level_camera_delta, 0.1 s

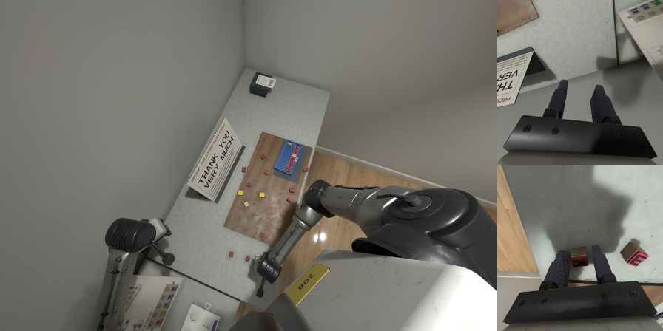R 73 942 -106, 0 100 -1, -99 0 12, 40. L -299 668 7, 0 100 0, -77 0 -64, 40. Base. Head -40 69. Camera 966, 0 93 36, 100 0 0

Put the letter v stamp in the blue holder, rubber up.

R500500500500500500460 L500500500500500500500 B500500500
